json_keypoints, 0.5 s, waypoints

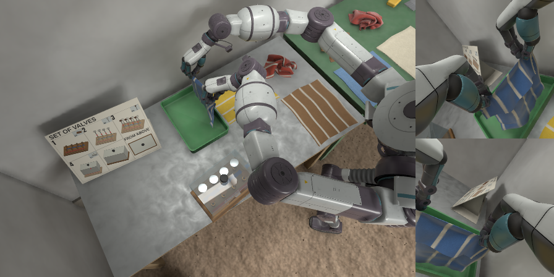R 965 -210 234, 17 16 -97, 71 67 23, 0, tips 21 47 153, 26 66 155, 6 62 155. L 841 -101 236, 22 8 -97, -91 -33 -24, 0, tips 20 -49 154, 31 -64 156, 6 -62 154. Base. Camera 611 533 1268, 17 -39 -91, -96 -27 -6
{"right": {"points": [944.8, -230.0, 350.5, 957.7, -217.0, 231.4, 971.9, -203.7, 236.1], "thumb": [20.6, 47.0, 153.5], "index": [26.0, 65.7, 154.6], "middle": [6.0, 62.1, 154.7]}, "left": {"points": [814.1, -110.1, 352.2, 831.9, -104.1, 233.2, 850.1, -97.4, 238.0], "thumb": [20.1, -48.7, 153.5], "index": [31.2, -64.4, 155.5], "middle": [6.3, -62.2, 154.1]}, "base": [0.0, 0.0, 0.000]}

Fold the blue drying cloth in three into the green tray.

{"right": {"points": [961.2, -212.1, 324.5, 973.9, -199.1, 205.4, 988.1, -185.8, 210.1], "thumb": [25.2, 78.0, 140.2], "index": [29.0, 44.9, 145.1], "middle": [6.6, 51.2, 148.8]}, "left": {"points": [830.3, -91.0, 326.5, 847.9, -85.1, 207.5, 866.1, -78.5, 212.2], "thumb": [24.7, -80.1, 140.1], "index": [28.0, -41.4, 145.4], "middle": [6.7, -53.3, 149.2]}, "base": [0.0, 0.3, 0.000]}
